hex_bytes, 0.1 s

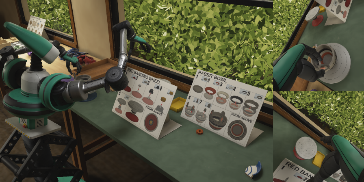R -23 561 1581, 1 100 1, 74 -1 67, 96, tips 15 -22 117, 21 117 119, 4 116 119, -13 117 115, -29 114 95. L -466 726 1747, 0 100 2, -100 0 3, 24, tips 15 -27 124, 23 -67 125, 6 -66 125, -10 -39 64, -21 -39 59. Base. Camera 1713, -3 45 89, 100 6 0

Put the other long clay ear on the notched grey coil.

8008008008008008000008008008008008008008008008008008008008008008007AC78276B8007FF796BCE800800800800800800800800800800800800800800800800800800
